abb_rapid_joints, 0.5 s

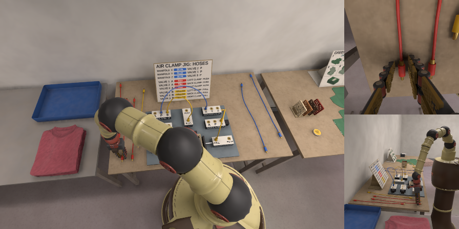R joints -40 52 37 69 13 28 -140, 451 397 23, -14 3 -99, -21 -98 0, 29. Torso joints 433. Base. Camera 42 178 1108, 49 -15 -86, -29 -96 0
MoveAbsJ [-40.3,51.7,36.8,69.0,13.5,27.9,-139.8], vmax, fine, tool0;
g_MoveTo 28.7;
Set_torso [433.0];
Set_base [0.0,0.0,0.0];

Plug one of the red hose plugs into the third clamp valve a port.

MoveAbsJ [-40.2,51.9,36.9,68.9,13.6,27.8,-139.9], vmax, fine, tool0;
g_MoveTo 0.0;
Set_base [0.0,0.1,0.0];
